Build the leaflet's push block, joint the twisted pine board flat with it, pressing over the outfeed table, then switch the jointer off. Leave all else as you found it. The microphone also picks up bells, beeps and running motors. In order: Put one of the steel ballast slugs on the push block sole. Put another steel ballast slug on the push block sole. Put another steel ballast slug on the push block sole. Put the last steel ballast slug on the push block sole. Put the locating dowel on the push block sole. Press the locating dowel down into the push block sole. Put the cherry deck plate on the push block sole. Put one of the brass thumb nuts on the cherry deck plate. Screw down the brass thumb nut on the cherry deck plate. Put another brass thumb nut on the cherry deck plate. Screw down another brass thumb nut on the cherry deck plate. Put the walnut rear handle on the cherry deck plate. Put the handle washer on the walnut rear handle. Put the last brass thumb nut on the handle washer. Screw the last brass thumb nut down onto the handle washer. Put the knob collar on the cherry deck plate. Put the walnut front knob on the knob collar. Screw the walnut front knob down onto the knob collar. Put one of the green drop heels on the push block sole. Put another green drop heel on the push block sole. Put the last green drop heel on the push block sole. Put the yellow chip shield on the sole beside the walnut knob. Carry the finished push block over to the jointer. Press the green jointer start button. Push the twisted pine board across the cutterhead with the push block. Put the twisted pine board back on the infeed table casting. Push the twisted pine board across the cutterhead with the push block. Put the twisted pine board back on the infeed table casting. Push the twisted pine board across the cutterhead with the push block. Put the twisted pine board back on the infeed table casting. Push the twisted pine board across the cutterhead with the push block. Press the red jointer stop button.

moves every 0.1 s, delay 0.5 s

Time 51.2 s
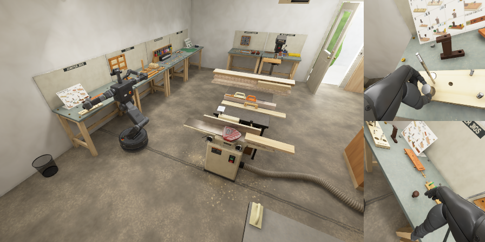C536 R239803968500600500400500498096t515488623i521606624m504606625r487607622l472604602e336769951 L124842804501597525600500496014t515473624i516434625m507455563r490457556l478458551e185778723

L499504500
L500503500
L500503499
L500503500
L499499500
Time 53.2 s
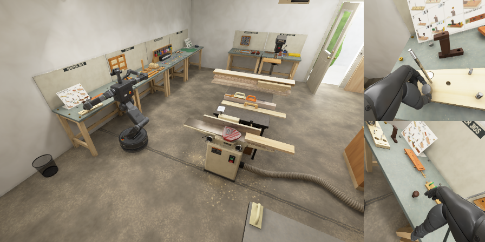C536 R239802968500600500400500498096t515488623i521606624m504606625r487607622l472604602e336769951 L124846806501597525600501496014t516473624i516434625m507455563r490457556l478458551e184780724

hold
hold
hold
hold
hold
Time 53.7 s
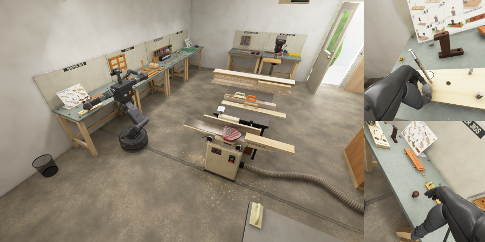C536 R239803968500600500400500498096t515488623i521606624m504606625r487607622l472604602e336769951 L124845806501597525600500496014t516473624i516434625m507455563r490457556l478458551e184780724

L499500500
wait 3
L500501500
hold
L500500501
hold
hold
L499501502
hold
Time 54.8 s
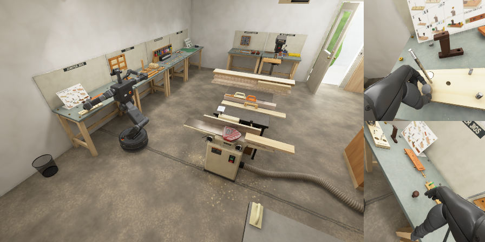C536 R239803968500600500400500498096t515488623i521606624m504606625r487607622l472604602e336769951 L124846806501597525600500496014t516473624i516434625m507455563r490457556l478458551e184780724

L498500501
hold
L497500500
L497500499
hold
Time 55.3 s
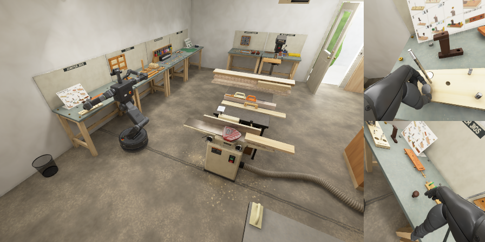C536 R239802968500600500400500498096t515488623i521606624m504606625r487607622l472604602e336769951 L124845806501597525600500496014t516473624i516434625m507455563r490457556l478458551e184780724

L498501498
L499500498
L499500498
L500500499
L501500500
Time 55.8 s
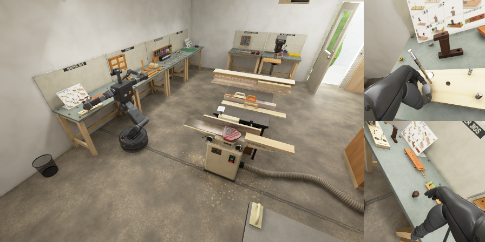C536 R239803968500600500400500498096t515488623i521606624m504606625r487607622l472604602e336769951 L124845806501597525600500496014t516473624i516434625m507455563r490457556l478458551e184780724

L501500501
L501501502
L500501503
L499501503
L499501503
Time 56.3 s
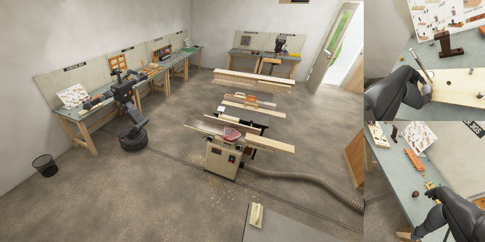C536 R239803968500600500400500498096t515488623i521606624m504606625r487607622l472604602e336769951 L124846805501597525600500496014t516473624i516434625m507455563r490457556l478458551e184780724

hold
L499500502
hold
hold
Lt502488497i502511497
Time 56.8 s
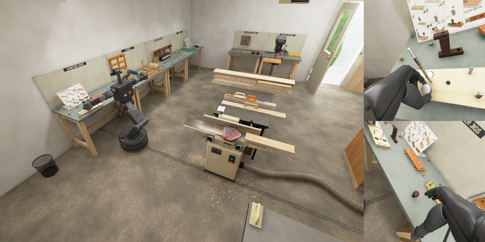C536 R239802968500600500400500498096t515488623i521606624m504606625r487607622l472604602e336769951 L124846806501597525600500496013t515473624i515434625m507455563r490457556l478458551e184780724

Lt500498500i500502500
Lt500501500i500499500
Lt501501500i500499500
Lt501502500i500498500
Lm500500501r500500501
Lt500502500i500498500m500501505r500503503l500500503
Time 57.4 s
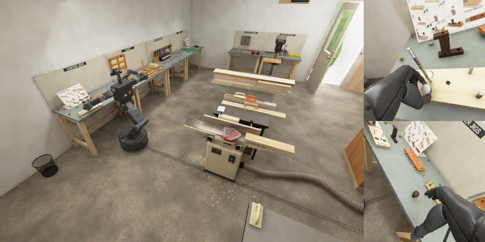C536 R239802968500600500400500498096t515488623i521606624m504606625r487607622l472604602e336769951 L124846806501597525600500496014t514473624i516434625m507455563r490457556l478458551e184780724

Li500498500m500502507r500502506l500501504
Lm500502508r500501504l501502506
Lm500500506r500500503l500501503
Lr500500502
Lr500500502l500500502
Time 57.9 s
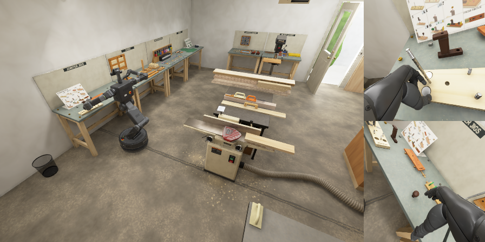C536 R239803968500600500400500498096t515488623i521606624m504606625r487607622l472604602e336769951 L124846807501597525600500496017t515476624i515431625m507455563r490457556l478458551e183781725

L499499500m500500501r500500502
L499496500r500500502
L499491500r500500502
L500484500r500500502l501501501
L500479500
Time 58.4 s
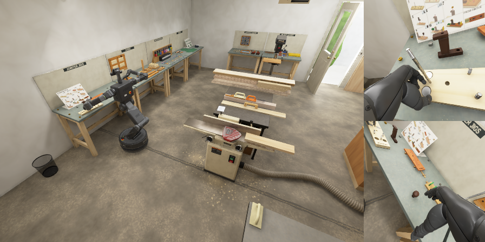C536 R239803968500600500400500498096t515488623i521606624m504606625r487607622l472604602e336769951 L124846806501597525600500496019t514477624i515429625m507456573r490460562l478460556e184781725

L500479500
L499479500
L499476500
L499470500
L499458500
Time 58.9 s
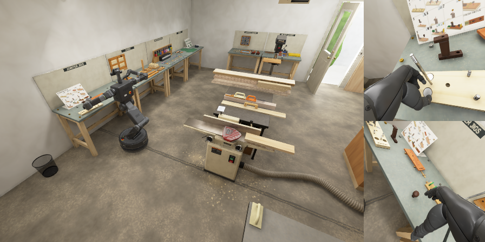C536 R239803968500600500400500498096t515488623i521606624m504606625r487607622l472604602e336769951 L124842806501597525600500496019t514477624i515429625m507457574r490460565l479460559e184780724

L499448500
L500445500
L500450501
L500460501
L499472501
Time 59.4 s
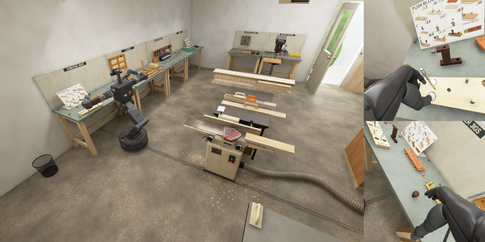C536 R239803968500600500400500498096t515488623i521606624m504606625r487607622l472604602e336769951 L124829806501597525600500496019t514477624i515429625m507457574r490460566l479461559e185777723

L499486500
hold
hold
Lm500500501
hold
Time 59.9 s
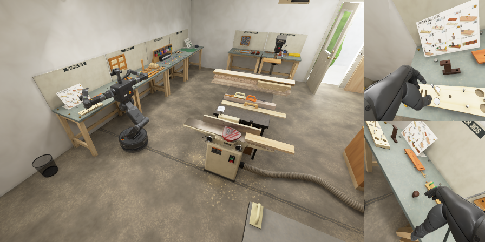C536 R239803968500600500400500498096t515488623i521606624m504606625r487607622l472604602e336769951 L125805806501597525600500496019t514477624i515429625m507457574r490460566l479461559e184773723

hold
L499501500
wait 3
B502500502
B510501510
L498500500 B522502523
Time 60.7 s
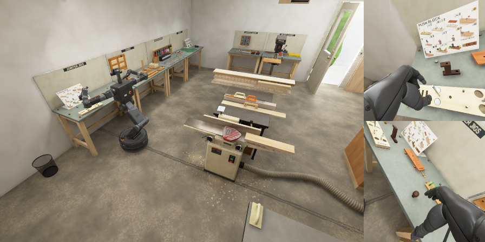C536 R239803968500600500400500498096t515488623i521606624m504606625r487607622l472604602e336769951 L124803806501597525600500496019t514477624i515429625m507457574r490460566l479461559e184773724

B534503537
B545504548
B554506557
B560507563
B561507566
B560507565
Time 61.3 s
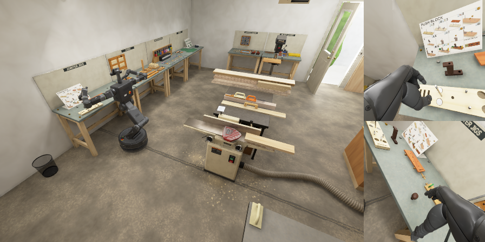C536 R233802968499600500400499495096t515488623i521606624m504606625r487607622l472604602e328769955 L123802803499597525600501499019t514477624i515429625m507457574r490460566l479461559e183773723

B556507561
B551506554
B542504546
B531503533
B519502520
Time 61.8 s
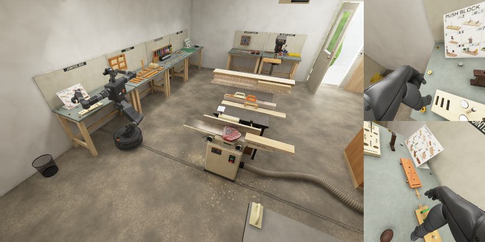C536 R175803968500600500404500474096t515488623i521606624m504606625r487607622l472604602e274769975 L103803783495597524598500520019t514477624i515429625m507457574r490460566l479461559e181773717

hold
hold
hold
hold
hold
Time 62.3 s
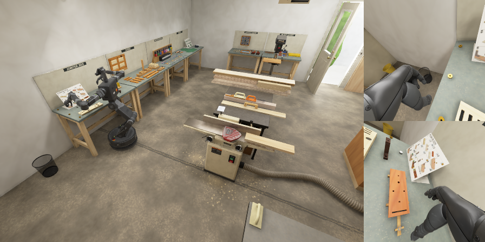C536 R127803956501600500410501456096t515488623i521606624m504606625r487607622l472604602e223769982 L091804761491597523592500538019t514477624i515429625m507457574r490460566l479461559e181773711

hold
hold
hold
hold
L497503507499504500500t501504500i500496500
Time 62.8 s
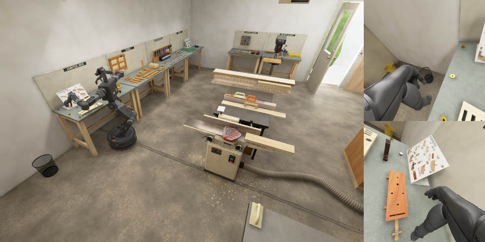C536 R126802955500600500411500455096t515488623i521606624m504606625r487607622l472604602e220769982 L093803760490597523592501539019t514477624i515429625m507457574r490460566l479461559e181773710

L492508516498508500500
L487513526498513500500
L484516532497516499500
L482518536496518499500
L482518538496519500500
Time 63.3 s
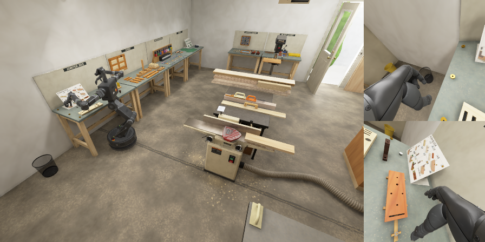C536 R125803955500600500411500455096t515488623i521606624m504606625r487607622l472604602e220769982 L092803760490597523592500539019t514477624i515429625m507457574r490460566l479461559e181773711

L483518538497519500500
L483518537497519500500
L483518537497519500500
L483518537496519500500e471510520
L483518536497518501500e472508521
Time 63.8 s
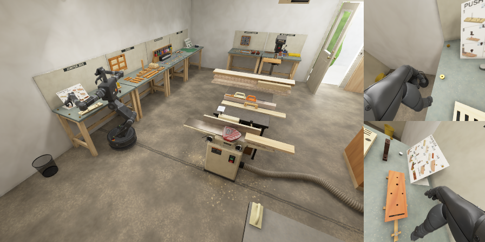C536 R125803955500600500411500455096t515488623i521606624m504606625r487607622l472604602e220769982 L086810772496598520598501518024t515480624i515425625m507457574r490460566l479461559e170777714

L483518537497519501500
L484518536497518501500
L484517536497518502500
L485518535497518503500
L484518537497519503500
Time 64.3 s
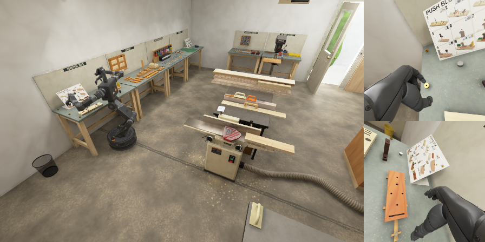C536 R125803955500600500411500455096t515488623i521606624m504606625r487607622l472604602e220769982 L078819791502599514599500484024t515480624i515425625m507457574r490460566l479461559e155784724

L484518537497519502500
L484518537497519502500
L484518536498519503500
L485516534498518503500
L488514528498515502500
